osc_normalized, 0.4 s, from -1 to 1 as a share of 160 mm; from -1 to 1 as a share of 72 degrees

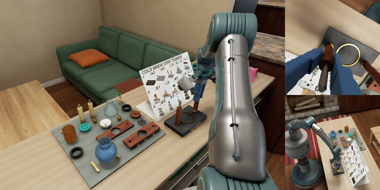R 555 -425 130, 1 1 -100, -39 92 1, 23. Base. Camera -33 223 713, 73 -39 -56, -47 -88 0

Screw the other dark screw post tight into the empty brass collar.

[-0.001, -0.003, -0.048, 0.000, 0.000, 0.000, 0.70, 0.000, 0.000, 0.000]
